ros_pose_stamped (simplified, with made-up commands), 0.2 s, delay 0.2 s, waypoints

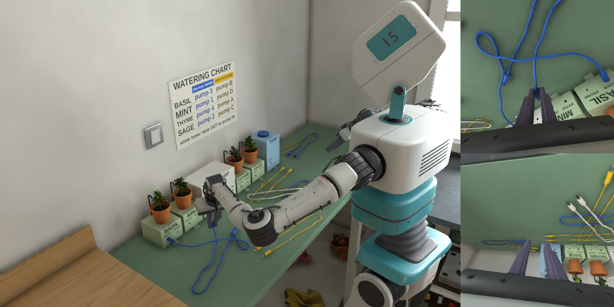R 476 -230 175, 67 0 -74, 0 100 0, 32. L 528 427 54, 38 -14 -92, 34 94 0, 13. Base. Camera -502 1090 955, 72 -54 -44, -62 -78 -6
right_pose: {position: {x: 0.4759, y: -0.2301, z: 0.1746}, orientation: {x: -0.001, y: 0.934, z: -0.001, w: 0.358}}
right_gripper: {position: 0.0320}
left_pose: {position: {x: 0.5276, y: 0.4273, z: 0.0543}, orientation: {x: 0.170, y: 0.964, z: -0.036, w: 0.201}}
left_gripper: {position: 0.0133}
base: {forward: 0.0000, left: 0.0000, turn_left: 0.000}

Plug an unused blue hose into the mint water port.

right_pose: {position: {x: 0.4762, y: -0.2296, z: 0.1745}, orientation: {x: 0.000, y: 0.934, z: -0.001, w: 0.358}}
left_pose: {position: {x: 0.5530, y: 0.4551, z: 0.0495}, orientation: {x: -0.058, y: 0.977, z: 0.011, w: 0.206}}
left_gripper: {position: 0.0001}
base: {forward: 0.0002, left: 0.0001, turn_left: -0.001}
